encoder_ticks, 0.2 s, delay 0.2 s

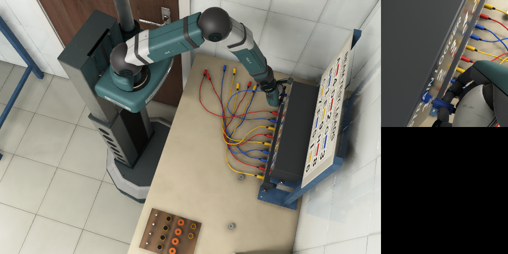R joints -29 52 101 3 124, 584 313 1043, 31 74 -59, 18 -66 -73, 1, tips 17 35 105, 18 58 108, 7 45 63. Torso joints 877. Base. Camera 575 -499 2420, -18 33 -93, 88 47 -1
1718,2638,3192,2088,3458,1,17,35,105,18,58,108,7,45,63,877,0,0,2048

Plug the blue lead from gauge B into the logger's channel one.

1716,2645,3171,2098,3457,0,20,49,98,22,42,99,7,45,63,877,0,0,2048
